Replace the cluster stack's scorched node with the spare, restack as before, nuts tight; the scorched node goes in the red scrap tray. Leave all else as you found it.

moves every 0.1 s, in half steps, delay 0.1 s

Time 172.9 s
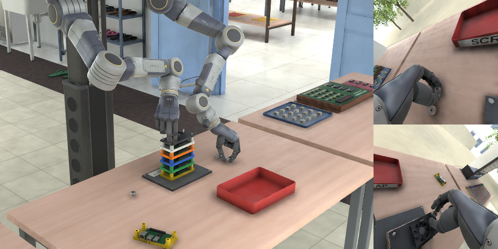C521 R489680678500600500496500400022t515528624i524565626m507566626r490541565l478539559e441614649 L539717718500600500400500501008t515466624i524442626m506442625r490457556l478458551e541619774

hold
hold
R497498500
R496498499
hold
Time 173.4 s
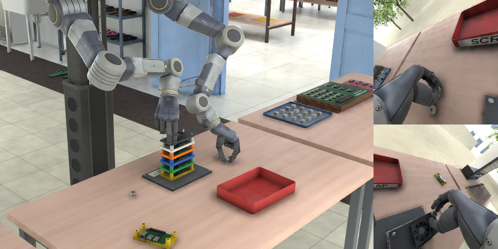C521 R489680678500600500496500400022t515528624i524565626m507566626r490541565l478539559e440614649 L539717718500600500400500501008t514466624i525443625m506442625r490457556l478458551e541619774

hold
hold
Rt500505500i500494500m499494500 Lt501494498i499505498m500501499
R497500500501498499500 Lt501500500i500501500m500501500
Ri500493499m500494499 Lt500501500i500499500m500499500
R497498500500498500500t500499500i500493500m500494500 Lt500502500i500497500m500497500
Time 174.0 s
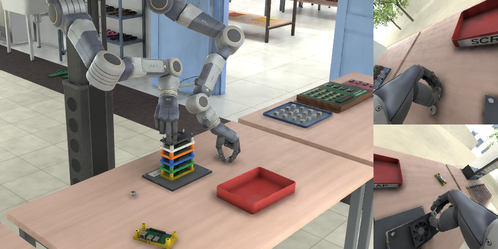C521 R489680678500600500497500400014t515532624i524561626m506561626r490541565l478539559e440614648 L539717718500600500400500501009t514467624i525442625m506442625r490457556l478458551e541619774

R499498501500496500500i500494500m500499500 Lt500503500i500496500m500496500
R499500501500494500500t500505499i499499499m500499499 L500496500500502500500t500508500i500491500m500491500r500501502l500501501
R497500503500490500500t501513496i499497497m500496497r500500498l501500498 L500480500500512500500t501518500i499484500m500484500r500500504l500500503
R497498503499480499500t501516496i498494497m500493497r500500497 L500464503500524500500i499485500m500485500r500501504l500501504e515478527
R499498501499444499500t500511497i499494498m500495498l501500497e485460470 L504446510499538499500t500509500e519468560
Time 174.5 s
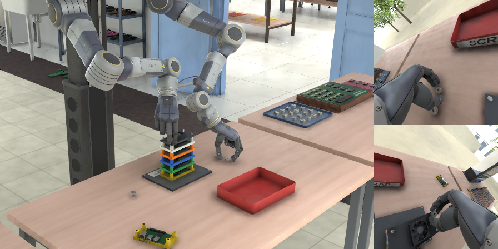C521 R489680678500600500504500400010t516533624i524558625m506559625r490541564l479539558e439613647 L539714718500600500400500507037t515480625i524428625m506428625r490457559l478459553e541618774

R499498499500408500500m499494498r500500497 L512436519499550499500t500502500r500503504l501503504e519456585
R499498499500390500500r500500497l500500498e451416447 L524434533500556500500m501499500r500502504l501502503e511444606
R499498499499388499500t499512496l500500498e444410451 L531438543500556500500r500501504l501501503e500440617
R499498499499388499500t499514496i499494498m500494497r500500497l500501498e444404460 L531446540500550500500e491444606
R499498499500388500500t500516495l500501498 L525456534500542500500r500500502l500500501e492442575
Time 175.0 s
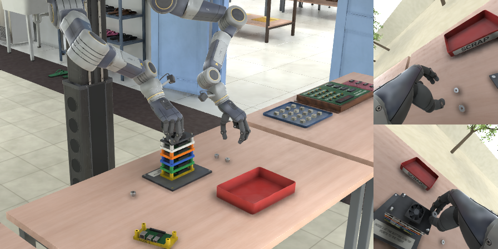C521 R489680678500600500581500441009t516533624i524557625m505558625r490541560l479540555e430596636 L545697725500600500415500552048t515485624i524422625m507422625r490460565l479461559e545605799

R499498499500390500500i498494498m500493497r500501497l500501498 L518468524500530500500
R500498497500392500500t499515495l500501498 L511480514500520500500
R500498497501390499500r499501498l500501498 L504490507
R501498499501388499500 L501496504
R503498497501388499500 L499500501500500500500
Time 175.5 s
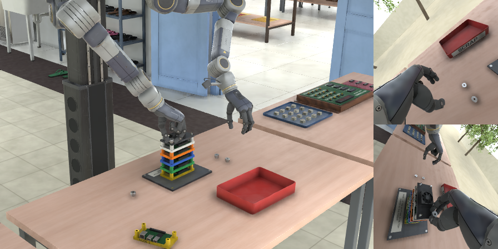C521 R488680678500600500595500530008t516534624i523556625m506558625r490542557l478541552e425572634 L549691730500600500427500569048t515485624i524422625m507422625r490460566l479461559e544593810

R506496500501388499500m500492496r500502499e545502518
R504496501499388499500e525542503
R504498501499388499500t498516494m500494497e518570499
R503498500500388500500e532584508 L499498501
R503498500499388501500e556566526 Le501498499
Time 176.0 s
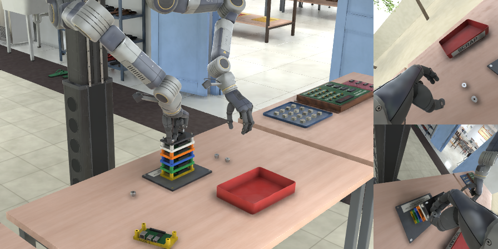C521 R488680677501600500509500600008t517534624i523556625m506558625r490543556l478542551e434575637 L549691730500600500427500569048t515485624i524422625m507422625r490460566l479461559e544593810

R503500503499388501500
R504498504500388500500t498514495m500491496e576532552
R503498506500388500500
R501500504500388500500
R500500506500388500500
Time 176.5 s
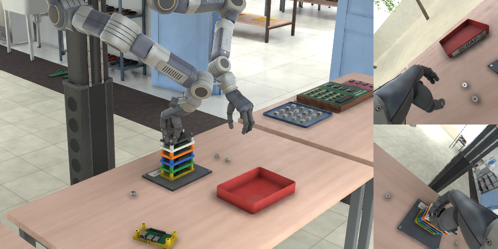C521 R488680677500600500417500556008t516534624i523556625m506559625r490543556l478542551e451586647 L549691730500600500427500569048t515485624i524422625m507422625r490460566l479461559e544593810

R500498506499386499500e547498549
R500498506499386499500
R498498507500388500500
R497500506500392500500e514492517 Le500500494
R497500506500400500500
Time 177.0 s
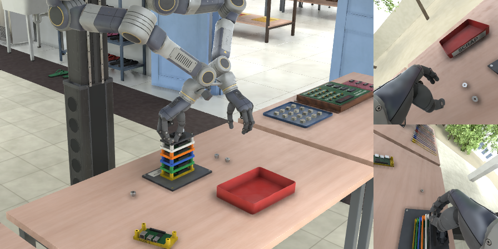C521 R489680677500600500406500465008t515534624i523556625m506559625r490543556l478542551e462582659 L549691730500600500427500569048t515485624i524422625m507422625r490460566l479461559e544593810

R497500506500436500500
R496500504500476500500t497516494i500496498m500492496e501500501
hold
R496500504
hold
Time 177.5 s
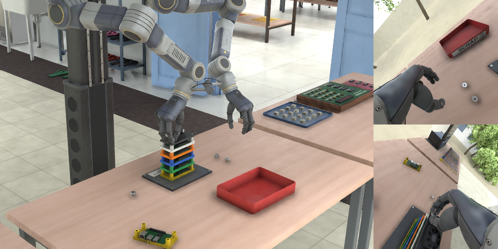C521 R489680677500600499434499425008t515534624i524556625m506559625r490543556l478542551e463581660 L549691730500600500427500569048t515485624i524422625m507422625r490460566l479461559e544593810

hold
L494498500
L493496498
hold
hold
hold
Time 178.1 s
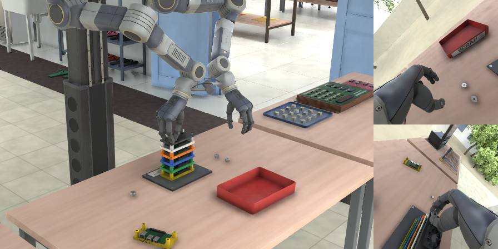C521 R489680677500600499434499425008t514534624i524555624m506559625r490543556l478542551e463581660 L548691730500600500427500569048t515485624i524422625m507422625r490460566l479461559e544593810

R496500504501502499500t499510497i499498500m500495498
R496500504501504499500t500502500i500499500m500499500
R496500504501510499500t500499500i500501500m500501500
R496500504501524499500t500498500i500502500m500502500
R497500503501558499500t500497500i500504500m500504500
R497500503501594499500t500497500i500504500m500504500
R499500501501610499500t500498500
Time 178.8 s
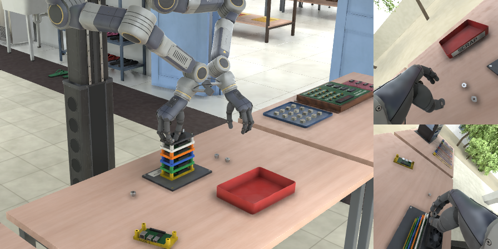C521 R488680677500600500419500442015t515531624i524559625m506562625r490543556l478542551e462583659 L548691730500600500427500569048t515485624i524422625m507422625r490460566l479461559e544593810

R497500500500612500500i500503500r500499501l500499501
R497500500500612500500m500501500r500498502
R497500500501610499500i500502500r500498504l500500503
R496498499501610499500i499502500l501499503
R496498499501612499500r500499506l501499506
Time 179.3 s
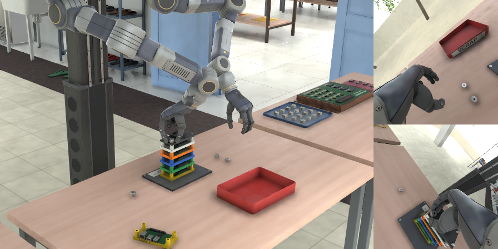C521 R489680678500600499409500542020t515529624i524563625m506565625r490541558l478541553e453591650 L548691730500600500427500569048t515485624i524422625m507422625r490460566l479461559e544593810

R497500500501612499500r500499505
R497500500500612500500r500500504l500499504
R497498500500610500500i500501500r500500502
R497498500499610499500r500500502
R499500501500612497500e416470471
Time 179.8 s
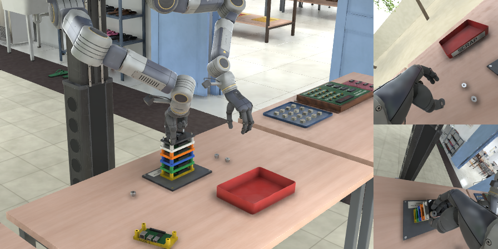C521 R489680677500600500493500600021t515529624i523565625m506565625r490540565l478539559e429592635 L548691730500600500427500569048t515485624i524422625m507422625r490460566l479461559e544593810

R499500501501610499500
R501500501500600500500m500503501
R501502504500586500500m500503501
R501500504500574497500m500501500
R501496501500552497500
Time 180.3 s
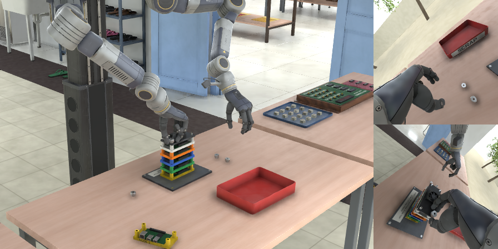C521 R488681678499600500578501563022t515529624i523565625m506565625r490540566l478539559e420577632 L548691730500600500427500569048t515485624i524422625m507422625r490460566l479461559e544593810

R503496500500532497500e539466520
R500498500500524500500
R497500500500522500500e510500504
R499500499499522499500
R497500500500522500500e503506500
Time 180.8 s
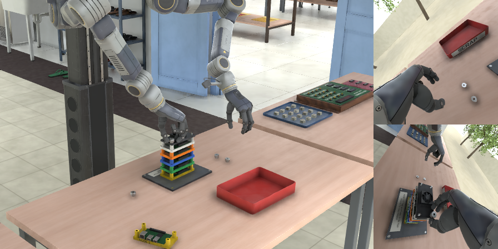C521 R489680678500600500594500535022t515529624i523565625m506566625r490540566l478539559e431566637 L548691730500600500427500569048t515485624i524422625m507422625r490460566l479461559e544593810

R499498501500522500500
R497498503500522500500
R499500501500522500500
R500500500501532499500e504516499
R501498501500564497500e486554483
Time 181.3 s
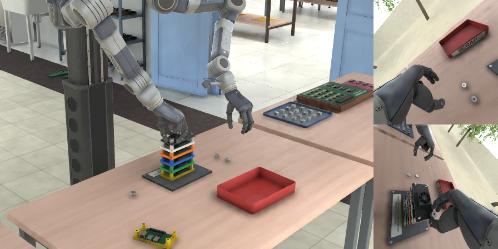C521 R489680677500600500599500514022t515529624i523565625m506566625r490540566l478539559e434566638 L548691730500600500427500569048t515485624i524422625m507422625r490460566l479461559e544593810

R497498500500594500500e486592483
R494500500500608503500
R496500501500612500500e544594522
R499500501500612500500
R499500501500612500500e549584542
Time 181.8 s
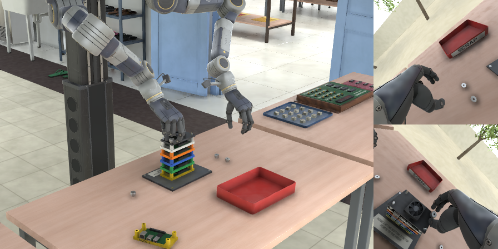C521 R489680677500600500575500434022t515528624i523565625m506566625r490540566l478539559e436587638 L548691730500600500427500569048t515485624i524422625m507422625r490460566l479461559e544593810

R499500501500612500500e549572547
R499500501499600501500e543552544
R497500500499558501500
R497498500499518499500
hold
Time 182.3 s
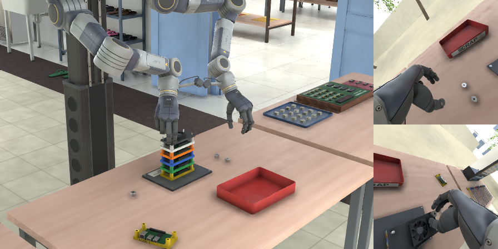C521 R489680678499600500497500400022t515528624i523565625m506566625r490540566l478539559e446603647 L548691730500600500427500569048t515485624i524422625m507422625r490460566l479461559e544593810

hold
Rt500505500i500496500m500495500
R500500500500498500500
Rt500505500i500496500m500495500
R497498500500496500500t500505500i500496500m500495500
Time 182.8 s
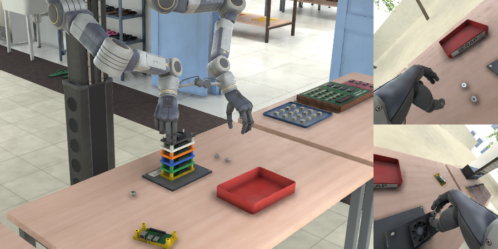C521 R489680678500600500497500400016t515532624i524562625m506562625r490540566l478539559e446603647 L548691730500600500427500569048t515485624i524422625m507422625r490460566l479461559e544593810

Rt500499500m500499500
R497500500500494500500i500496500
R497500500500490500500t500502499i500499500m500498499
R497498500500480500500t501509498m500496498r500500499e497482491
R497498500500444497500t501513497i499498499m500494498r500500497l501500497
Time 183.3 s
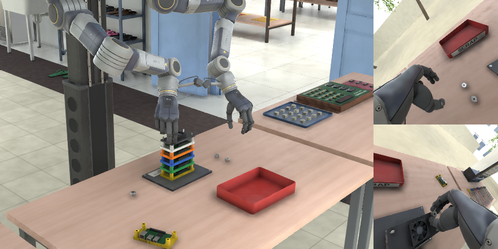C521 R489680677500600500502500400013t515531625i524559625m506560626r490540566l478539559e445603647 L548691730500600500427500569048t515485624i524422625m507422625r490460566l479461559e544593810

R499498499500406497500i499496498e471436464
R499498499500390500500r500500497l501501497
R499498499500388500500t500512497m500494498r500500497l501501497
R499498499500388500500t500514496i499496499r500500497e420446458
R499498499499388499500t500515495r500500497l500500498
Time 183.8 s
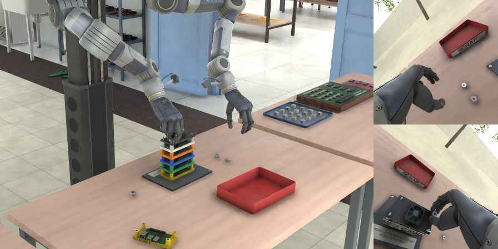C521 R489680678500600500574500433010t516533625i523558625m506559625r490540562l479540556e436587638 L548691730500600500427500569048t515485624i524422625m507422625r490460566l479461559e544593810

R501498499500388497500m499494497r500500497l500500498
R501498499501386499500l500500498
R501498499500386500500r500501498l500501498
R501498499499388499500
R503498500501388499500e530488513
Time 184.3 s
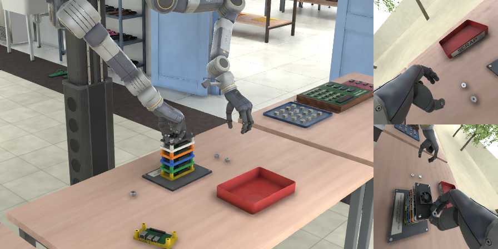C521 R488680678500600500595500532009t516534625i523559625m506558625r490540558l479540552e426570634 L548691730500600500427500569048t515485624i524422625m507422625r490460566l479461559e544593810

R503498503501386499500t498513495i499495498r499501499l500501499e531520509
R503496503500386500500m500496499e524554502
R503498503500388500500e524578502
R501498501499388501500t497514496r500502499
R500498503499388501500e566554533 Le501500496
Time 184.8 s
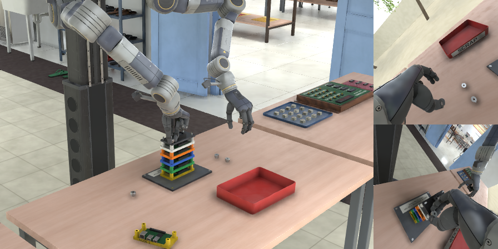C521 R488680677501600500517500598009t517534624i523559625m506558625r490542556l478542551e433577636 L548691730500600500427500569048t515485624i524422625m507422625r490460566l479461559e544593810

R501498504500388500500
R500500503500388500500
R499500504500388500500
R499498504499388501500t496513495m501495497e563516556
R499500504499388501500
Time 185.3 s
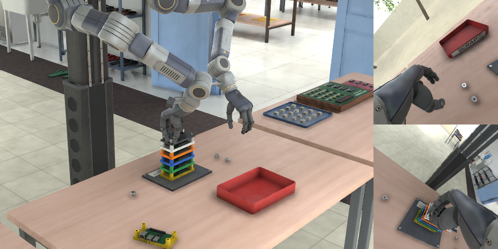C521 R488680677501600500429501571009t516535624i523559625m505558626r490543556l478542551e452585648 L548691730500600500427500569048t515485624i524422625m507422625r490460566l479461559e544593810

R497500503500388500500
R497498503500388500500
R497498503500388500500e524490527 Le501500496
R497500503500392500500t500513496
R496500501499404499500e504494504
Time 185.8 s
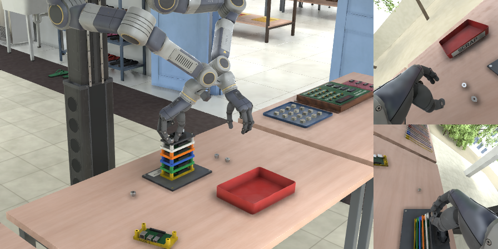C521 R489680677500600500407500463009t513534624i523559625m507559625r490543556l478542551e462583659 L548691730500600500427500569048t515485624i524422625m507422625r490460566l479461559e544593810

R496498501499440499500e496504496 Le501500496
hold
R497500500500498500500
hold
Rt500510497i500496499m500496499
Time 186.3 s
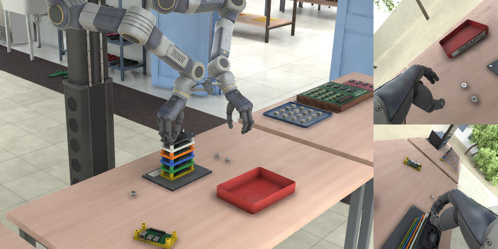C521 R489680677500600500434500424009t514534624i523559625m507559625r490543556l478542551e462582659 L548691730500600500427500569048t515485624i524422625m507422625r490460566l479461559e544593810

Rt500503499i500499499m500499499
R497500500501506499500t500499500i500501500m500501500
R497500500501512499500t500498500i499502500m500502500
R497500500500522500500t500497500i499503500m500503500
R497500500500556500500t500496500i500504500m500504500
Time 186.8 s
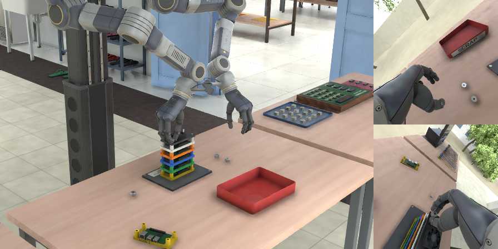C521 R489680677500600500431500428013t514532624i523560625m507560625r490543556l478542551e462583659 L548691730500600500427500569048t515485624i524422625m507422625r490460566l479461559e544593810

R497500500500592500500
R497498500500608500500m500502500r500499502l500499501
R496498501501612499500t501499500m500501500r500498506l500498505
R497500500501612499500i500501500r500499504l500499504
R496500499501612499500r500497504l501498503
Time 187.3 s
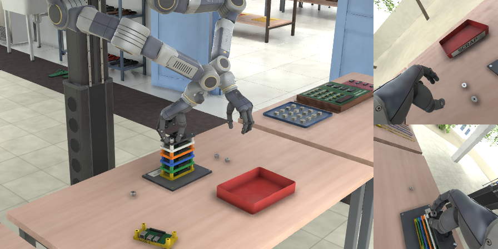C521 R489680678500600500401500512021t514528624i523564625m507565625r490541560l478540554e457590654 L548691730500600500427500569048t515485624i524422625m507422625r490460566l479461559e544593810

R496500499500612500500r500498504l501499504
R497498500500610500500
R496498501501610499500r500500502l500501503
R496500501501612499500r500500502l500500502
R497500500500612500500
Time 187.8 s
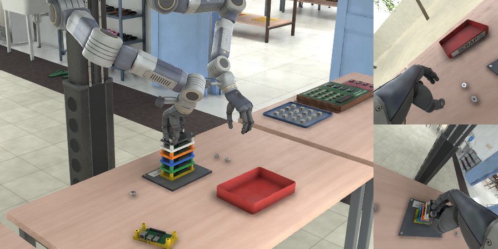C521 R489680677500600500452500588022t515528624i523565625m507565625r490539564l479539558e439595640 L548691730500600500427500569048t515485624i524422625m507422625r490460566l479461559e544593810

R497498500500612500500r500501501
R497500500499612499500m499501500
R499500501499608499500
R501500501501592499500m499503501
R501500501501576499500
